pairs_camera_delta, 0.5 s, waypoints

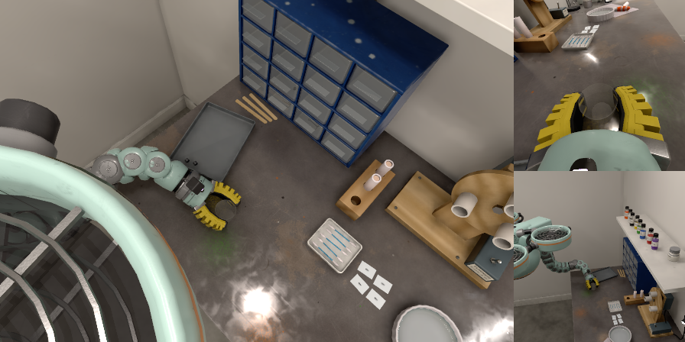R -67 95 693, 78 58 23, -47 79 -40, 41. Camera 699, 4 -42 -91

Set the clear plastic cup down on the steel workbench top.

position x=+0 y=+0 z=+1 grip=+15
